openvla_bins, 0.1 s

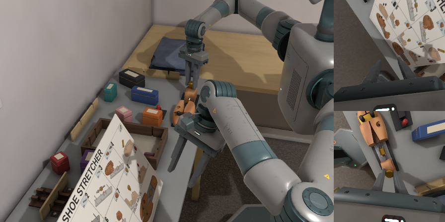R 110 -122 1685, -2 83 55, -74 -39 55, 29. L 42 174 1028, -31 82 48, -76 -52 39, 60. Base. Camera 905, 2 -83 -55

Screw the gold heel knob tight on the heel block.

128 128 128 127 161 150 0 128 128 128 128 128 128 120 128 128 128
